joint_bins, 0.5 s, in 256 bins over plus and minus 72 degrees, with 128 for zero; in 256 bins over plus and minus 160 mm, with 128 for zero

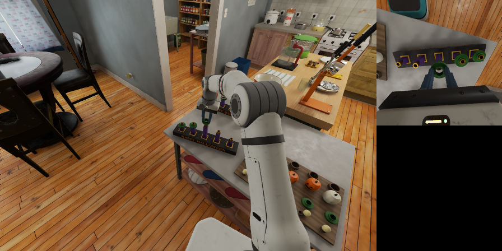R joints -36 44 74 0 63 32, 588 380 184, 0 0 -100, -7 100 0, 27. Torso joints 551. Base. Camera -4 188 745, 63 33 -71, 46 -89 0

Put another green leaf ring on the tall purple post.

128 130 130 128 124 128 1 128 128 128 128
